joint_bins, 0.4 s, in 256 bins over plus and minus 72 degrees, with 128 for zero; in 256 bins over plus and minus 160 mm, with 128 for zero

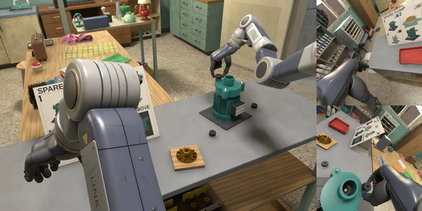R joints 46 59 22 44 19 -100 -85, 485 -574 184, 1 0 -100, 86 50 1, 15, tips 17 26 124, 15 68 126, 7 45 63, -10 42 56, -22 42 51. L joints 50 66 -56 107 47 -99 35, 513 239 329, 0 0 -100, -100 -3 0, 96, tips 15 12 123, 21 -106 124, 4 -106 125, -13 -107 122, -28 -104 102. Torso joints 662. Base. Camera 224 432 667, 42 -73 -53, -88 -47 -4

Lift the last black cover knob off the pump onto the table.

105 104 139 177 101 152 203 48 128 128 128 128 128 128 128 127 132 128 128 130 128 126 131 128 128 128 128 128 128 128 255 128 128 128 128 128 128 128 128 128 128 128 128 128 128 128 128 128 128 128
